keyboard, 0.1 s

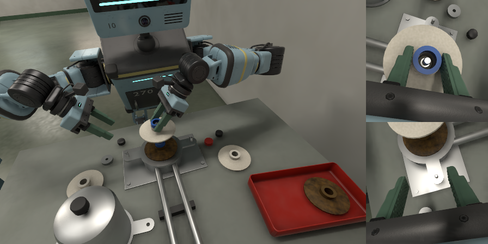R -246 375 415, 61 78 13, 21 0 -98, 56. L -105 388 444, -59 77 -24, -37 0 93, 39. Base. Camera 571, -3 65 76, 100 5 0

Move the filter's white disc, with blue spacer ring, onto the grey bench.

R> d20 f8 w4 L> d1 r19 x9
